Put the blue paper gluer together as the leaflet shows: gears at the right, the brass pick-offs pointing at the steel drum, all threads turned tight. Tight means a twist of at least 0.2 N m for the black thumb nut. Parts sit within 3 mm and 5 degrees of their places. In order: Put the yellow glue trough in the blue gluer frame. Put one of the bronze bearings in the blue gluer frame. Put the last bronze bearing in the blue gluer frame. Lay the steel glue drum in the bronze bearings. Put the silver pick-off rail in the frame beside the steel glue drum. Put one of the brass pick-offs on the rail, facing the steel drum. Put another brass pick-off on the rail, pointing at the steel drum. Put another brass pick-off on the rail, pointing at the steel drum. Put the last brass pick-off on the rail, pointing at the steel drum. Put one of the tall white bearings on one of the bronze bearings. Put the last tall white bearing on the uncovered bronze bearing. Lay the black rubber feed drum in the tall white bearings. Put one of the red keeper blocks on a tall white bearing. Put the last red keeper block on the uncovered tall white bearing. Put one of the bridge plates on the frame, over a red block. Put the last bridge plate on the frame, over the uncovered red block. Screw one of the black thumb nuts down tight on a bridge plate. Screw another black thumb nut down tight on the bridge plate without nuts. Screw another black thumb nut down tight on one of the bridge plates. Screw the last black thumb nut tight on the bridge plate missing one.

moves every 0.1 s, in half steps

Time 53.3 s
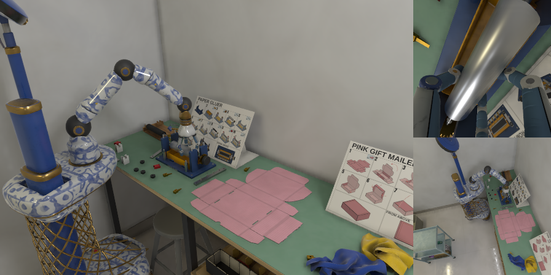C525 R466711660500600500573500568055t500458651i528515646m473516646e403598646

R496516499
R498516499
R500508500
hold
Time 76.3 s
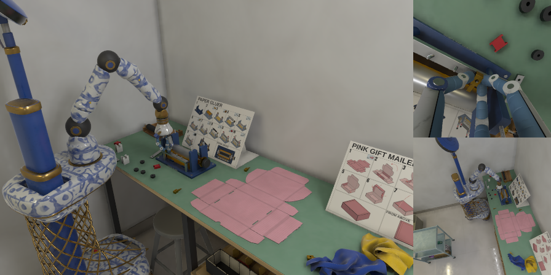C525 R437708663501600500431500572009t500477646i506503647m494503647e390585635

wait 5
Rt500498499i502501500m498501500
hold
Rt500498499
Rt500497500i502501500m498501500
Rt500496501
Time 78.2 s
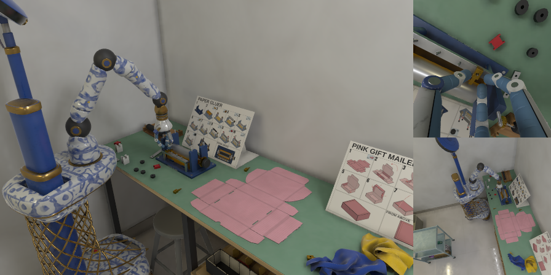C525 R437701663501600500431500572019t500471647i510506647m490506647e386583634

R503440485500498500500
R508454469
R516486437500496500500
R520516411500496500500
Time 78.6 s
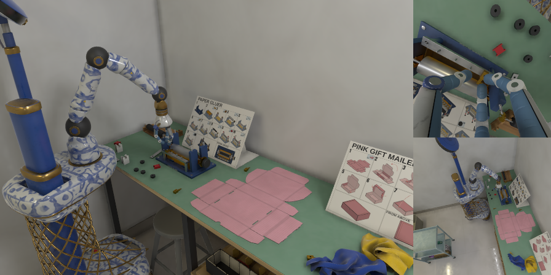C525 R439694653501600501429500571019t500472647i510506647m490506647e381579630

R523538393500496500500
R526546385500494500500
R525550383500494500500
R525550383498494499500
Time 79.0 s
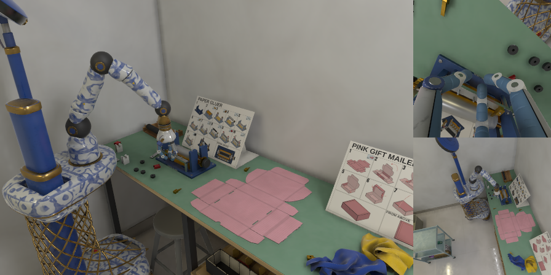C525 R444704628501600501427500568019t500472647i510506647m490506647e387583621

R525550383498494499500
R525550383498494499500
R524548387498496499500
R520544396498496499500
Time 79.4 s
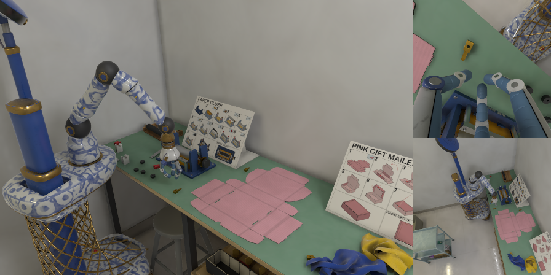C525 R449714606500600501424500565019t500472647i510506647m490506647e395590608

R516534420498496499500
R512522449
R506510477
R502502494
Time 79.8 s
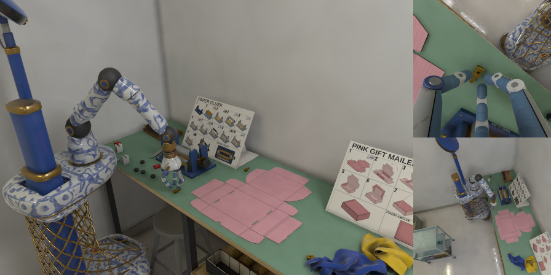C525 R451719594501600501423500564019t500472647i510506647m490506647e398595601

hold
hold
R499512502499498502500
R497522500
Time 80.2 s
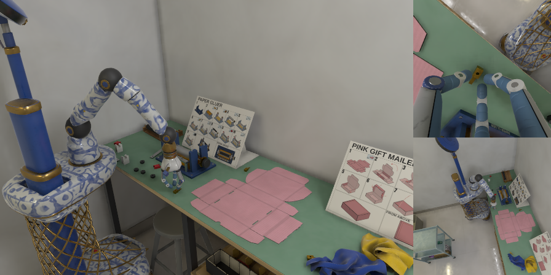C525 R451721594500600500423500563019t500472647i510506647m490506647e399596601

R498528499
R498526499498500499500
R500520500
R500510500
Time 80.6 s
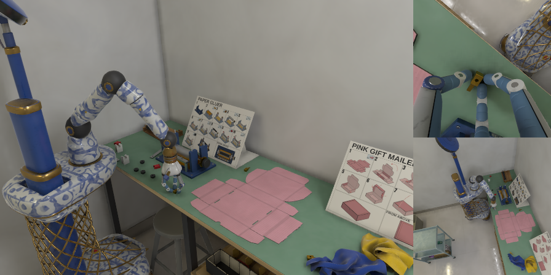C525 R451725594500600500423501563019t500472647i510506647m490506647e401599601

R500504500
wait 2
Rt500503500i498499500m502499500
Rt500505500i496498500m504498500
Rt500505500i496498500
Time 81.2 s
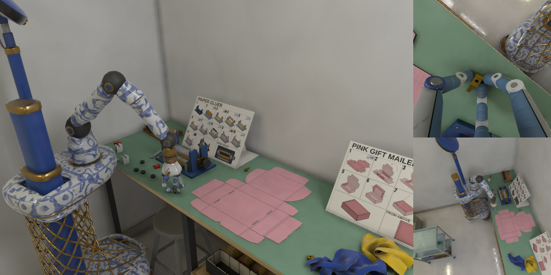C525 R451726594500600499422501563015t500475647i509505647m491505647e402599601

Rt500505500i496498500m504498500
Rt500501500i499499500m501499500
Rt500504498i495497497m505497497
R499500502t500506497i493496495m507496495
R500490507
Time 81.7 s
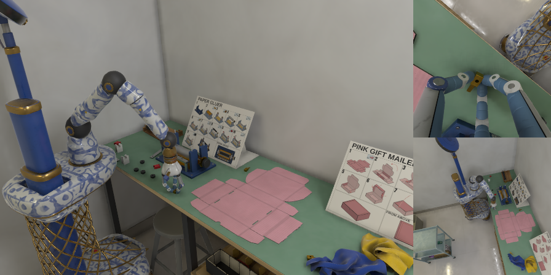C525 R451726594500600499422501563009t500477646i506504646m494504646e402599601

R498476516t500506498i493496496m507496496
R495456541500502500500
R492442566500504500500
R487434589500506500500
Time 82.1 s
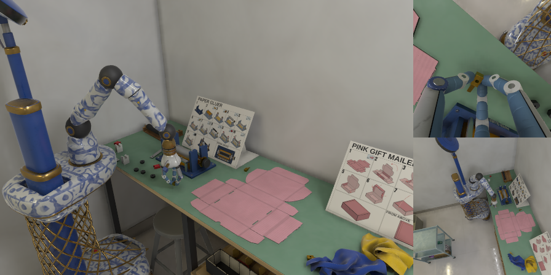C525 R450719600501600499423501564009t500477646i506504646m494504646e397593606

R487434604502506501500
R486436613500506503500
R486444616500508503500
R485458620502508501500
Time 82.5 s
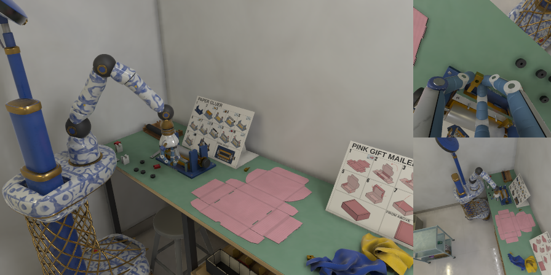C525 R447704626501600499427501568009t500477646i506504646m494504646e389584619

R486474623502506501500
R486492616502506501500
R486502601500506500500
R490508569
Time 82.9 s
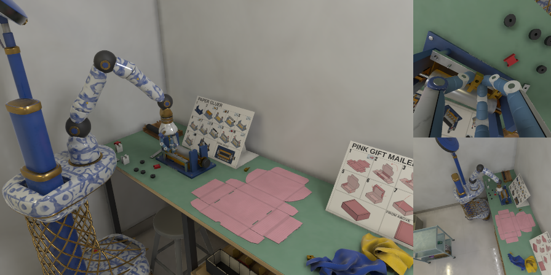C525 R444701650501600499430501572009t500477646i506504646m494504646e388583630

R494510540502502501500
R498508516
hold
hold
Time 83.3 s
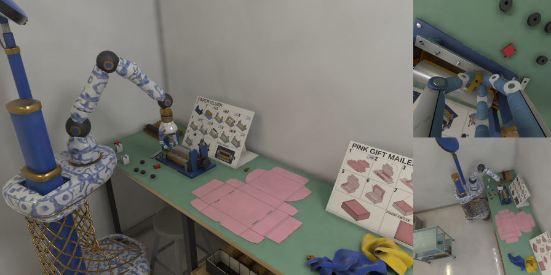C525 R443703655500600500431500572009t500477646i506504646m494504646e390584632

hold
R501500498
R501502498503502500500
R502504497
R501506498
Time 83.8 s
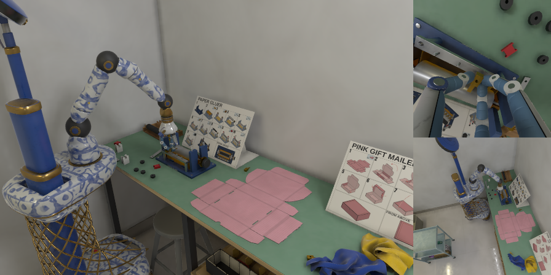C525 R444703655500600501431499573009t500477646i506504646m494504646e390585631

R500508500
R500510500
R500510500
R500508500
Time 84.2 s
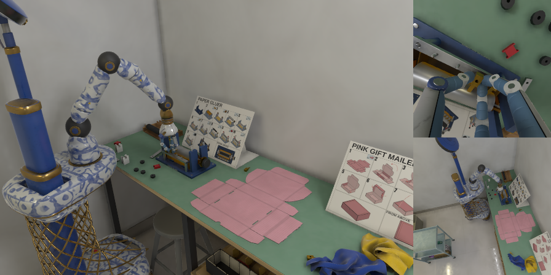C525 R444705655500600501431499573009t500478646i506504646m494504646e391585631

R500508500
R500508500
R500510500
R500510500
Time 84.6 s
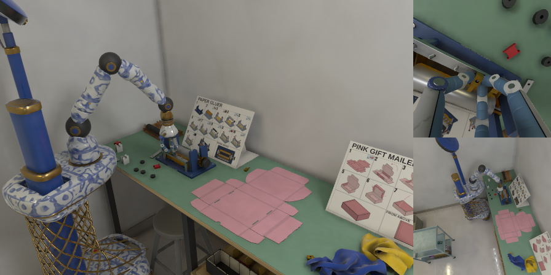C525 R444707655500600501431499573009t500478646i506504646m494504646e393586632

R500506500
hold
R500500500
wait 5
Rt500498499i502501500m498501500
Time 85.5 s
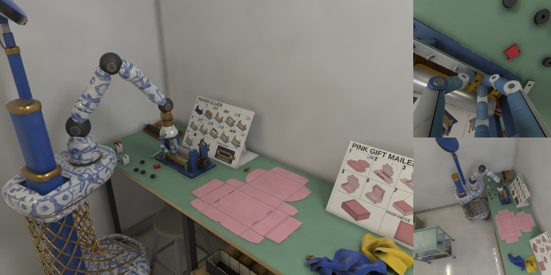C525 R444708655500600501431499573009t500478646i506504646m494504646e393586632

hold
Rt500498499
Rt500497500i502501500m498501500
Rt500496501i503500500m498500500
Rm497500500
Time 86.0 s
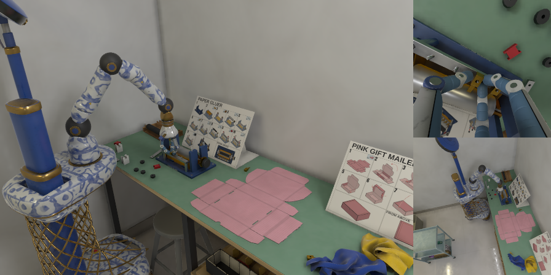C525 R444708655500600501431499573015t500474646i509505646m491506646e393587632

Ri502500501
Rm499500500
hold
Ri500501500
hold
Ri500502500
R500498500
R500490500t500501500i500500501
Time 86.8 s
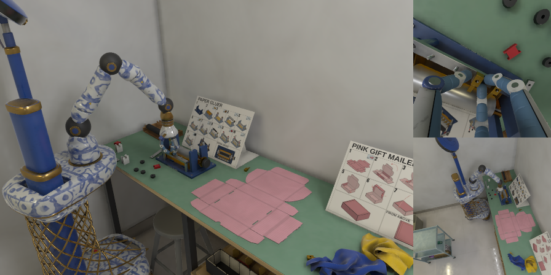C525 R444708655500600501431499573019t500472646i510507647m490506646e393586632

R500480500i500499500
R500482500
Rt500499500
R500500500
R500498500
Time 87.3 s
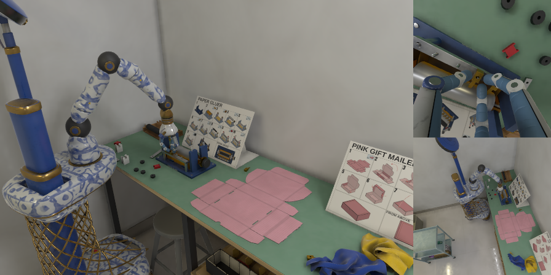C525 R444705655500600501431499573018t500472646i510506647m490505646e391585631

R500452500
R500392500
R499388502
R499426502
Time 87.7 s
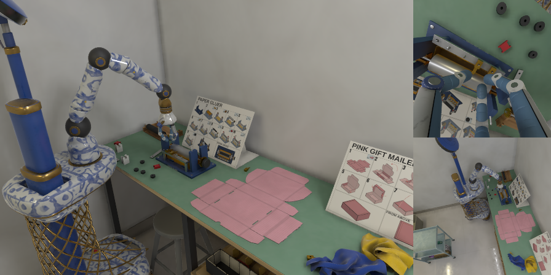C525 R444688655501600501432500573018t500472646i510506647m490505646e381580630

R502466501
hold
hold
hold
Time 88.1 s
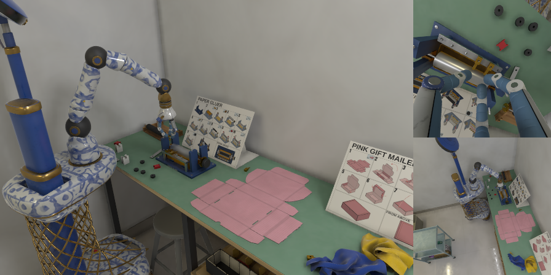C525 R444684655500600501432500573018t500472646i510506647m490505646e379579630

hold
B499497500
B498493500
B497490500
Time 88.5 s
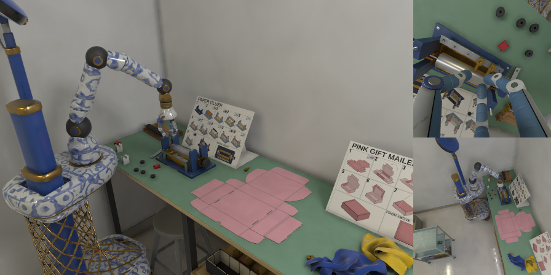C525 R445684654500600501432500573018t500472646i510506647m490505646e380579629

B495486500
B494482500
B493478501
B491474501
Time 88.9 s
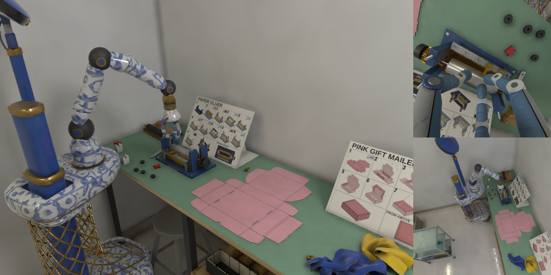C525 R450684647500600501431500573018t500472646i510506647m490505646e385579623

B490470500
B489467500
B489465501
B488462501
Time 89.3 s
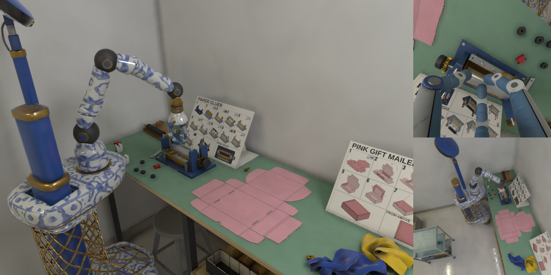C525 R460684636500600501431500573018t500472646i510506647m490505646e394579612

B486459500
B485457500
B485455501
B485454501
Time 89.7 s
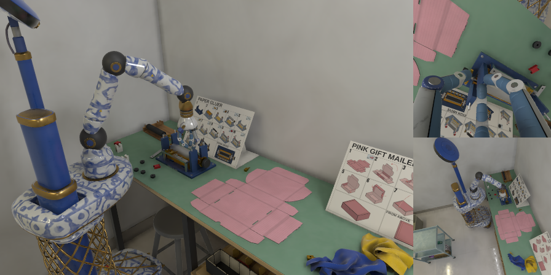C525 R472684620500600501431500573018t500472646i510506647m490505646e407579597

B485453501
B484451501
B484451500
B484451500
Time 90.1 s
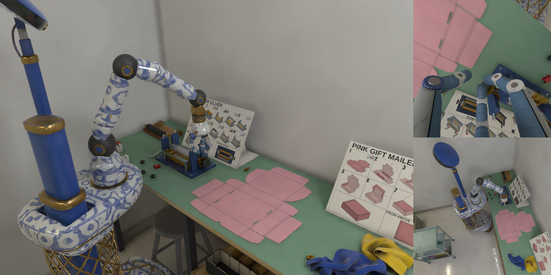C525 R487684603500600501431500572018t500472646i510506647m490505646e421579580

B484451501
B484452501
B484453501
B485454501
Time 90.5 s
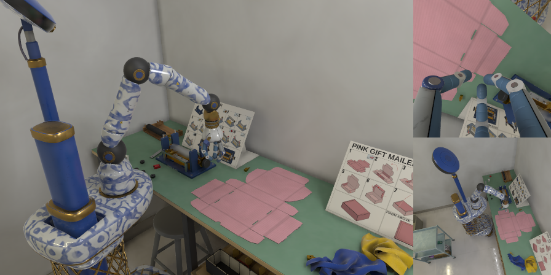C525 R500684587500600501431500572018t500472646i510506647m490505646e435579563

B485455500
B486457500
B487459501
B487461501
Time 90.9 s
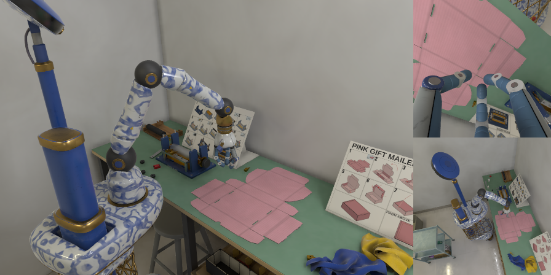C525 R513684573500600501431500572018t500472646i510506647m490505646e447579548

B488464500
B489468500
B490471501
B492474501
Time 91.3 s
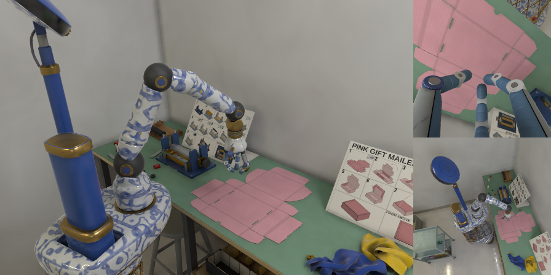C525 R522684561500600501431500572018t500472646i510506647m490505646e457579536

B493477500
B494481500
B495485500
B496489500
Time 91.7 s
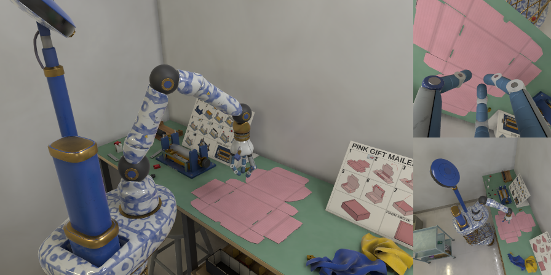C525 R527684555500600501431499572018t500472646i510506647m490505646e463579530

B498493500
hold
hold
hold
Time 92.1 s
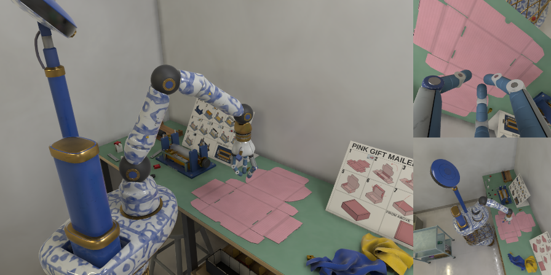C525 R528684555500600501431500572018t500472646i510506647m490505646e464579528

hold
hold
hold
R510504483499512494500
R522512459500528490500
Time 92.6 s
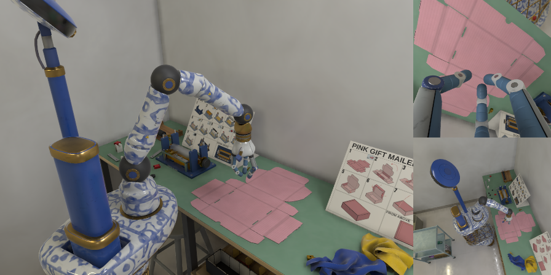C525 R529684553502600500433501574018t500472646i510506647m490505646e464579528

R539524429501548481500
R553534405501564474500
R561540391505574469500
R566544385510578465500
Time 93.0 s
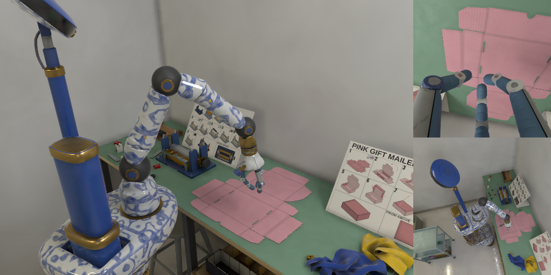C525 R539691535518598499472507596018t500472646i510506647m490505646e465579526

R566546380516580464500
R566546380520580462500
R566548380522578462500
R566548380528574461500
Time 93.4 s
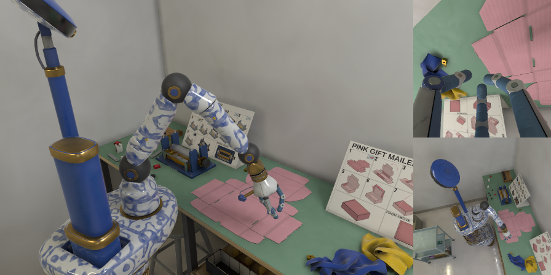C525 R554701509541591495529492595018t500472646i510506647m490505646e474585519

R564546383532570462500
R557542393531562463500
R544532418525546471500
R529520447520530480500
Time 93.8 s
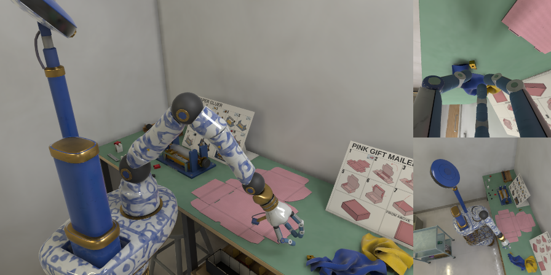C525 R567710487559580492561463570018t500472646i510506647m490505646e481595499

R514508473511516488500
hold
R502500501
hold
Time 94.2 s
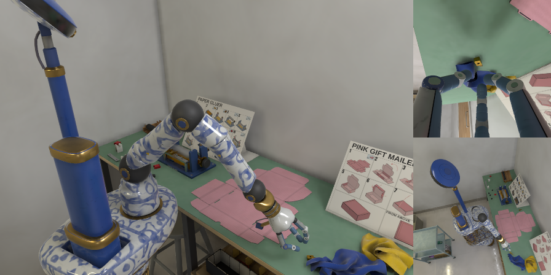C525 R569711484562578491564456563018t500472646i510506647m490505646e482597494

hold
hold
Rt500502500i508504499m515492490
hold
Ri508505500m513493491
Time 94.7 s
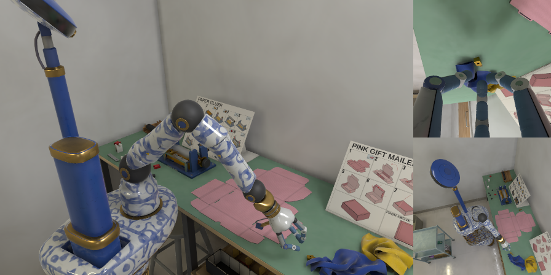C525 R569711484562578491564456563013t500473646i514508646m500500640e482597494

Ri509505501m507496492
Ri506504501
hold
hold
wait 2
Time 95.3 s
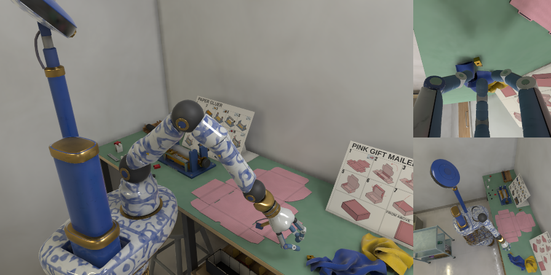C525 R569711484562578491564456563024t500474646i523513647m507496632e482597494

Rt500513500i493496501
hold
Ri493496501
Ri491494499
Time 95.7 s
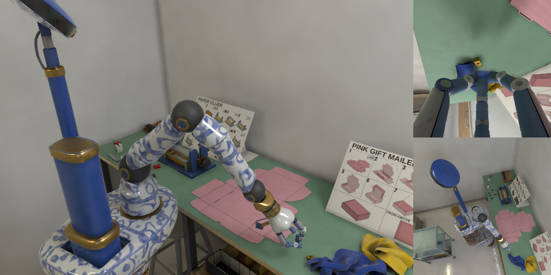C525 R569711484562578491564456563011t500486646i516509648m507496632e482597494

Ri492495499
hold
hold
hold
hold
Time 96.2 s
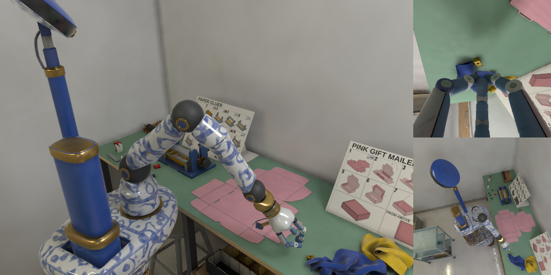C525 R569711484562578491564456563005t500487646i509505647m507496632e482597494

R507506500
R514512501
R523522499499500502500
R528526498
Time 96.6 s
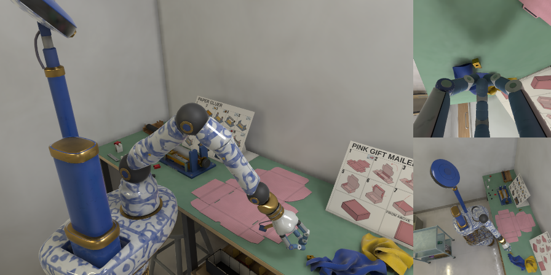C525 R572714484562578491564457564005t500487646i509505647m507496632e485600494

R527530497
R525528496
R520524497
R516520499
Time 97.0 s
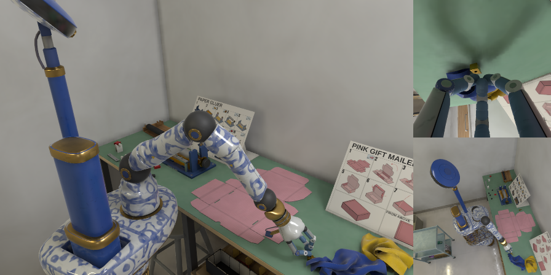C525 R577720483562578491564457564005t500487646i509505647m507496632e490606494

R510514500
R507508500
R503506500
R500508500t500499501
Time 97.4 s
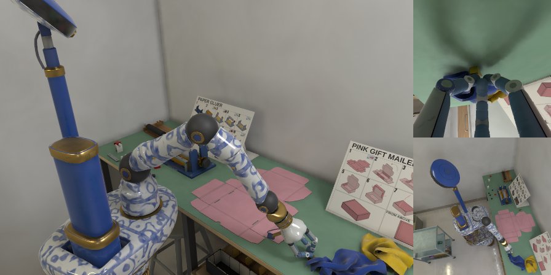C525 R579722483562578491564457564004t500488645i509505647m507496632e492608494

R500508500
Rt500497502
Rt500497502
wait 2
R498506503
R494506505
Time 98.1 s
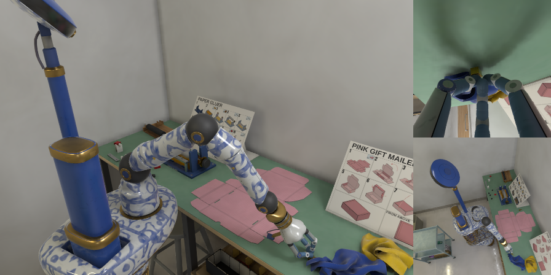C525 R578722483562578490564457564003t500490645i509505647m507497632e492608494

R484506508t500498501
R477506511
R475506511
R475506511
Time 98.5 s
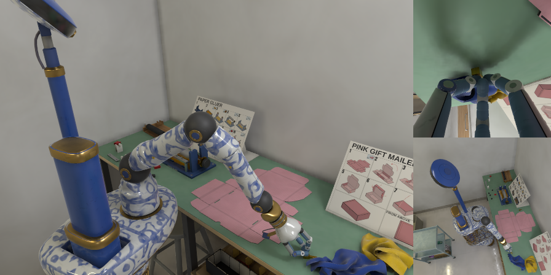C525 R575722484562578490564457564002t500491645i509505647m507497632e490607494

R472504512
R468504514t500498501
R466504513
R468504514
